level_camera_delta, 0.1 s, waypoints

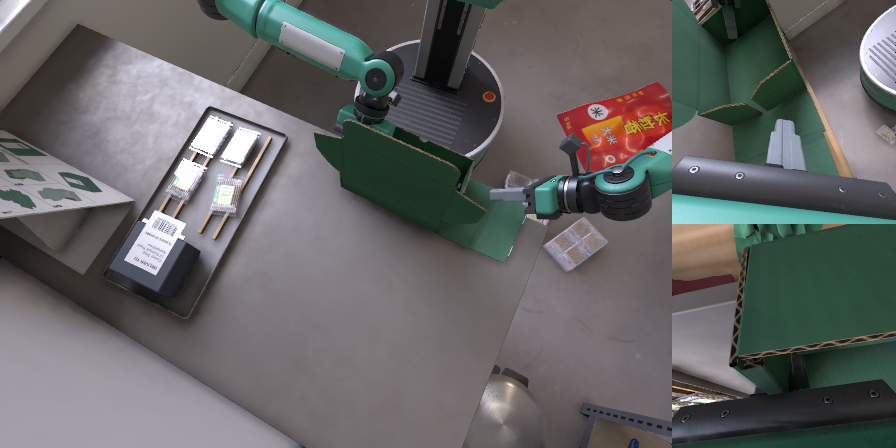R -18 785 391, -29 81 -50, 87 1 -49, 9. L 273 757 305, -72 64 27, 68 56 47, 0. Base. Camera 1588, -7 95 31, 100 7 0

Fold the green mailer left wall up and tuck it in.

R500504499498500501491 L520502520448526504501 B500500500
